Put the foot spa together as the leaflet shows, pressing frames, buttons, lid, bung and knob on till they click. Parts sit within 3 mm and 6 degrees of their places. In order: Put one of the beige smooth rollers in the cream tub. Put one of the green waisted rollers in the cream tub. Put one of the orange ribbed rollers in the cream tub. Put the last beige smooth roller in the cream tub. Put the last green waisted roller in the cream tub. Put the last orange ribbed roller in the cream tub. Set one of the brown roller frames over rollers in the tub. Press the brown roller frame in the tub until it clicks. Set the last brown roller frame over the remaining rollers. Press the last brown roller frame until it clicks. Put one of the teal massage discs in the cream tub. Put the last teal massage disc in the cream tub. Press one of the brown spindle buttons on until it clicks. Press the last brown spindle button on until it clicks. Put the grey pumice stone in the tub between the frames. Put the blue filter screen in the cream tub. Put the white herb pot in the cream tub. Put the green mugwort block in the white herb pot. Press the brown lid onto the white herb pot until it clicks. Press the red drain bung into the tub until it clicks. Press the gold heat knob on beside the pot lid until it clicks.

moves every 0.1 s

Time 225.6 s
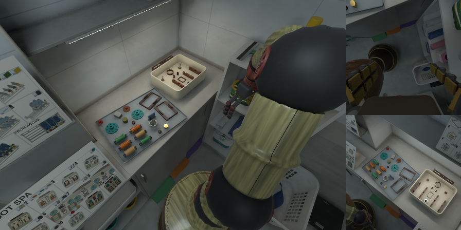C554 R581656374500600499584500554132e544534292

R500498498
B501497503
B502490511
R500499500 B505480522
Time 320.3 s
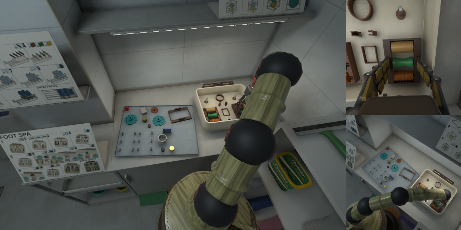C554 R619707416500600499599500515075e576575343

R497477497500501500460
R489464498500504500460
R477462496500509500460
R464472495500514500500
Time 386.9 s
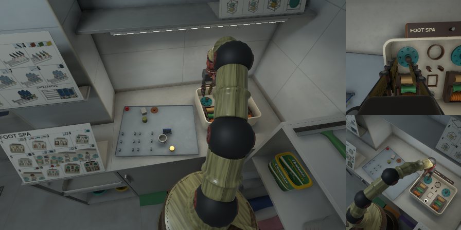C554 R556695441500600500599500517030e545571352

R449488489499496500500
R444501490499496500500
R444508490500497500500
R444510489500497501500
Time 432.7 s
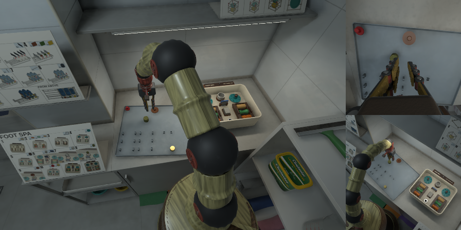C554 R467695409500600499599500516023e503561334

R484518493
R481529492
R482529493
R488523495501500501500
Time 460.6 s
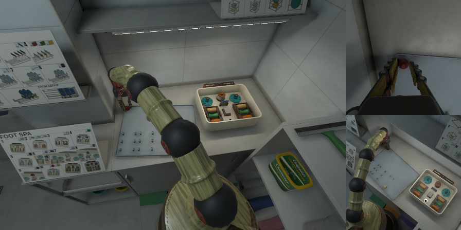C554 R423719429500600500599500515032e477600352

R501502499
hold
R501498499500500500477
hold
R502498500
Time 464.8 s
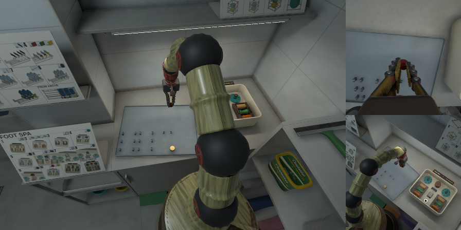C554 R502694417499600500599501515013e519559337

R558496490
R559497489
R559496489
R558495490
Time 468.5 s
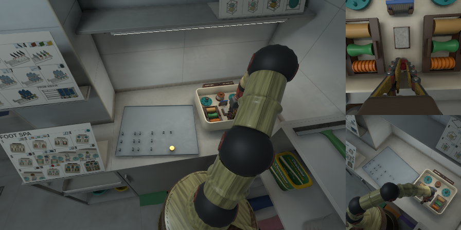C554 R595712401500600500599500515013e565565336

R500507499
R500508499
R500510499
R500511499
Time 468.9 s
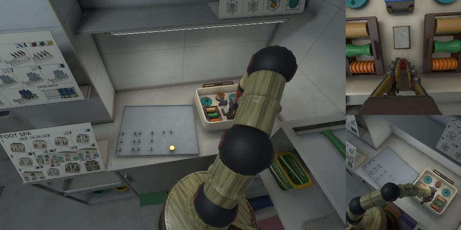C554 R595713402500600499599501515013e566567338

R499507499
hold
R499504499
R500502499
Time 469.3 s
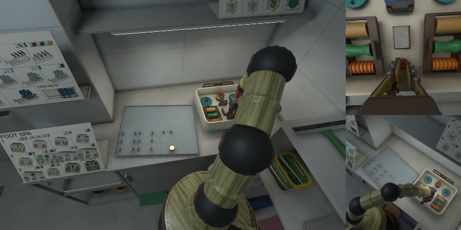C554 R595713402500600499599500515013e566567338

R500499499
R499498499
hold
R499497499
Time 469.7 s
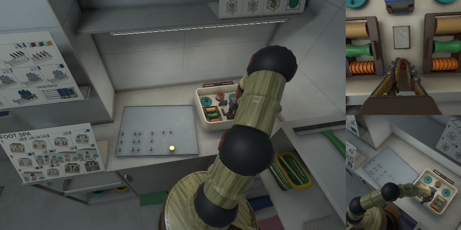C554 R595713401500600499599500515013e565566337

hold
hold
R500497499500500500511
hold
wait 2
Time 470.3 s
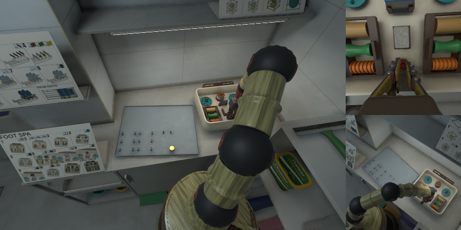C554 R595713401500600499599500515013e565566337

hold
hold
R499499499
hold
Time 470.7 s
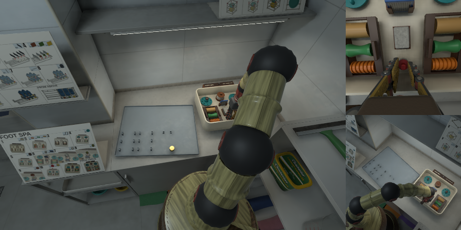C554 R595713401500600499599500515024e565566337

R500495499
R500485499
R498471498
R493458495
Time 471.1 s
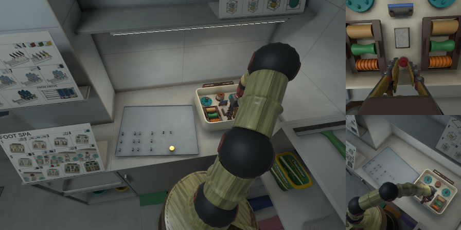C554 R594706401500600499599500515024e564563334

R484454490500500500520
R470461483
R457475477
R450489474
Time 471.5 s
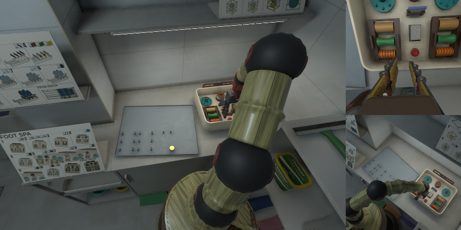C554 R584693396500600500599500515030e555552324

R448499473
R447504473
R447505473
R447504472
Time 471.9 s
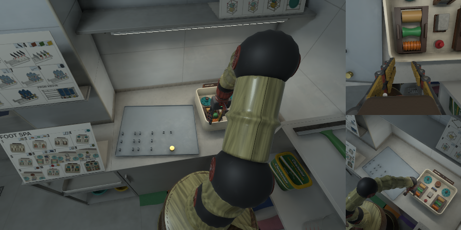C554 R563694385501600500599499515044e545547316

R447504472
R448504472
R448505472
R447504472
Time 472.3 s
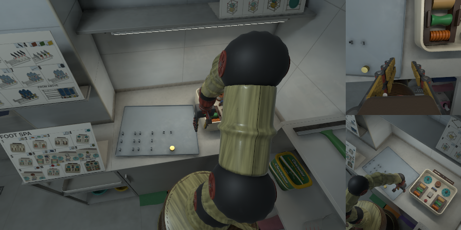C554 R539696373501600500599499515044e537544310

R447504472
R447504472
R447505473
R447507473
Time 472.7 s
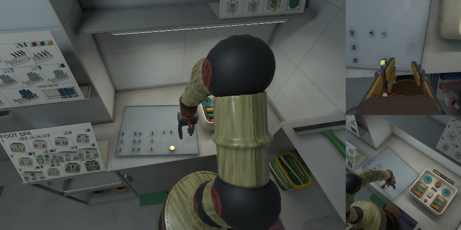C554 R518698363502600500599499515044e529543305

R450512475
R458523477
R469530483
R483529491
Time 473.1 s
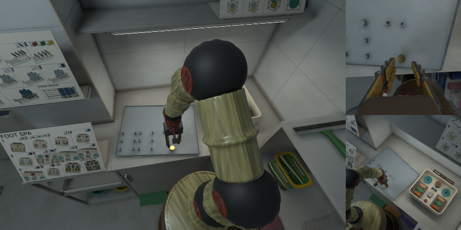C554 R502708355502600500599498515044e521546307

R494521497
R500511499
hold
hold
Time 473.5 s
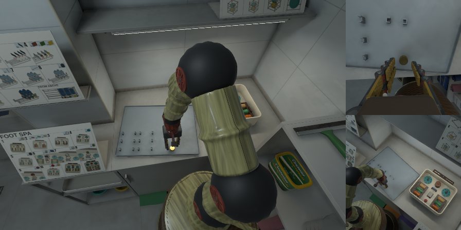C554 R502712354500600499599500515044e518549311

R500498499
R500501500
R500508501
R501514501
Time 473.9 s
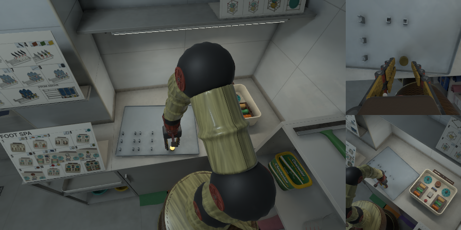C554 R501714354500600499599500515044e518550313

R502518500
R502518499
R501515499
R500509499
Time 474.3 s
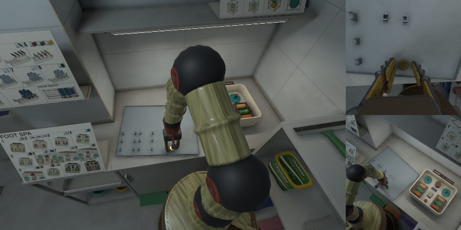C554 R502722354500600499599500515044e516555318

R501504499
hold
hold
R500498499500500500477
hold
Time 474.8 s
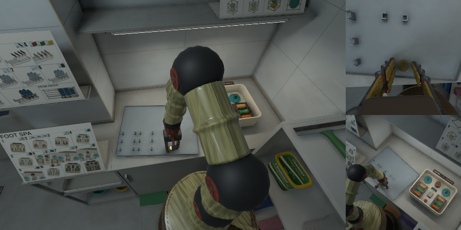C554 R502723354500600499599500515044e515556319

hold
hold
hold
hold
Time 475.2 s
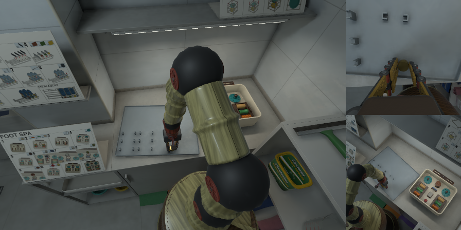C554 R501723354500600499599500515030e515556319

hold
hold
R501499499500500500492
hold
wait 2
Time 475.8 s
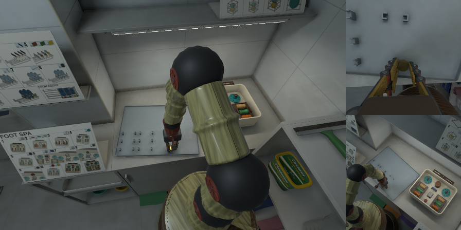C554 R502723354500600499599500515028e515556319

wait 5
R502499500
hold
hold
hold
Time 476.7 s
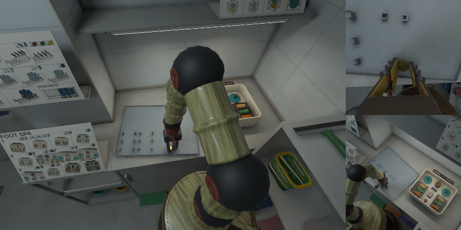C554 R502723354500600499599500515028e515556319

R501489499
R502478500
R505464505
R510456512
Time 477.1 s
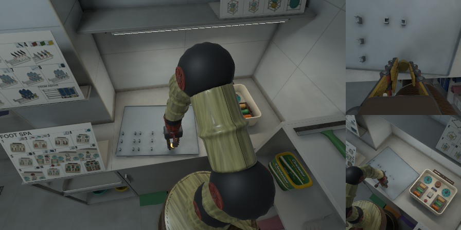C554 R503713355500600500599500515028e518551313

R518458523500500500500
R525466533
R530478542
R533487546
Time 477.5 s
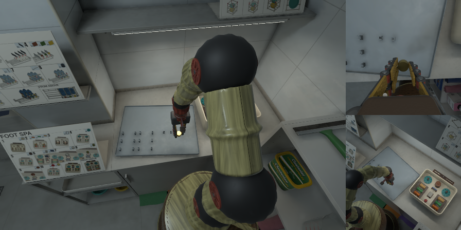C554 R513701370499600499599501515028e525545310

R535492546
R535492546
R535492545
R535492545
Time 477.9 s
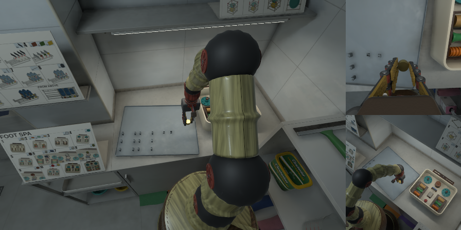C554 R526698388499600499599501515028e530548319

R534493545
R534493546
R534493546
R534492545
